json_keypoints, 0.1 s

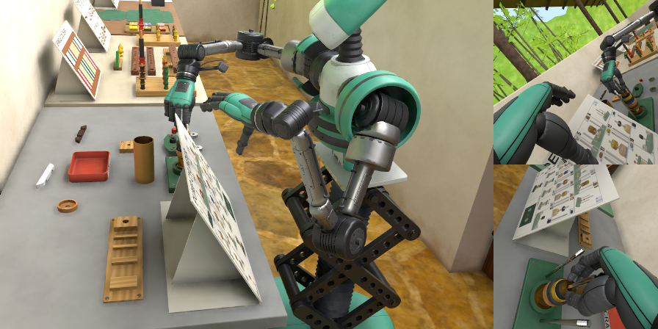R 477 -115 980, 0 0 -100, 37 93 0, 13, tips 14 32 124, 24 62 125, 6 60 124, -10 40 66, -21 39 60. L 410 206 1118, 31 -52 -80, -41 69 -60, 96, tips 15 12 123, 21 -106 124, 4 -106 125, -13 -107 122, -28 -104 102. Base. Camera 584 1169 1536, -20 -86 -46, -98 19 7
{"right": {"points": [476.8, -114.7, 1099.7, 470.8, -130.5, 979.7, 483.3, -99.5, 979.7], "thumb": [14.5, 32.4, 124.1], "index": [23.9, 62.0, 125.0], "middle": [6.1, 59.5, 123.9], "ring": [-9.7, 40.3, 66.0], "little": [-21.3, 39.2, 60.0]}, "left": {"points": [372.5, 268.0, 1213.6, 385.7, 245.7, 1082.9, 433.3, 166.2, 1152.7], "thumb": [15.1, 12.0, 123.1], "index": [21.1, -105.7, 124.2], "middle": [4.0, -106.2, 125.3], "ring": [-12.5, -106.9, 121.5], "little": [-28.1, -104.4, 102.2]}, "base": [0.0, 0.0, 0.000]}

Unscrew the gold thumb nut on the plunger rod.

{"right": {"points": [476.3, -115.5, 1099.5, 474.7, -133.2, 979.4, 477.3, -96.5, 979.5], "thumb": [13.5, 31.4, 124.2], "index": [23.9, 61.7, 124.9], "middle": [6.1, 64.6, 127.0], "little": [-21.0, 39.3, 59.7]}, "left": {"points": [373.0, 268.0, 1213.6, 386.2, 245.7, 1082.9, 433.7, 166.2, 1152.6]}}
